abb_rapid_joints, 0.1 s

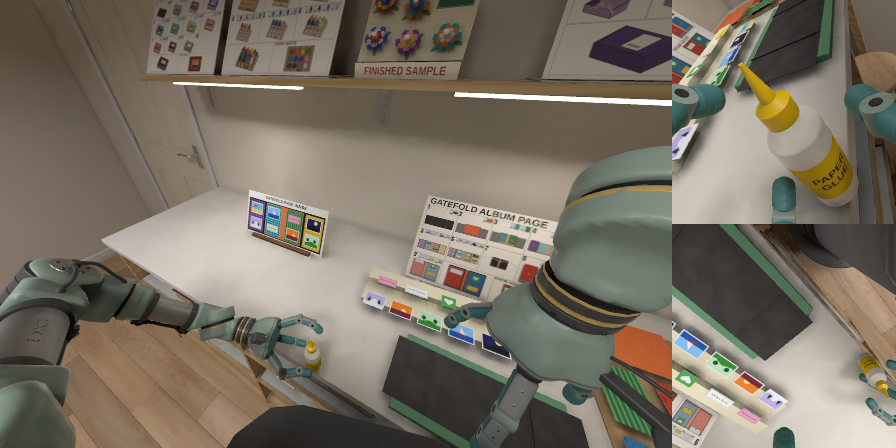R joints 95 35 -56 142 -109 138 152, 271 -157 312, 0 0 -100, 0 100 0, 142, tips 0 -82 147, 71 41 147, -71 41 147. L joints 78 57 -131 106 -146 -47 -51, 368 130 77, 3 -98 -21, -100 -3 0, 83, tips 0 50 146, 43 -25 146, -43 -25 147. Torso joints 417. Base. Head 11 34. Camera 112 19 630, 81 16 -57, 20 -98 0
T_ROB_R: MoveAbsJ [95.5,34.8,-55.9,142.4,-109.0,138.0,152.0], vmax, fine, tool0;
T_ROB_R: g_MoveTo 142.1;
T_ROB_R: Set_thumb [0.0,-81.8,146.7];
T_ROB_R: Set_index [70.7,40.8,146.7];
T_ROB_R: Set_middle [-70.7,40.8,146.7];
T_ROB_L: MoveAbsJ [77.5,57.2,-130.7,105.6,-145.7,-46.5,-50.6], vmax, fine, tool0;
T_ROB_L: g_MoveTo 83.5;
T_ROB_L: Set_thumb [0.0,50.4,146.4];
T_ROB_L: Set_index [42.9,-24.5,146.4];
T_ROB_L: Set_middle [-42.8,-24.7,146.7];
Set_torso [417.3];
Set_base [0.0,0.0,0.0];
Set_head [11.5,34.4];

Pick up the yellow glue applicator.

T_ROB_R: MoveAbsJ [95.5,34.8,-55.8,142.5,-109.0,138.0,152.1], vmax, fine, tool0;
T_ROB_L: MoveAbsJ [78.9,52.4,-133.1,99.1,-147.8,-55.3,-44.1], vmax, fine, tool0;
T_ROB_L: g_MoveTo 84.0;
T_ROB_L: Set_thumb [0.0,50.5,146.4];
T_ROB_L: Set_index [43.2,-24.8,146.4];
T_ROB_L: Set_middle [-43.1,-25.0,146.8];
Set_base [-0.2,0.0,0.0];
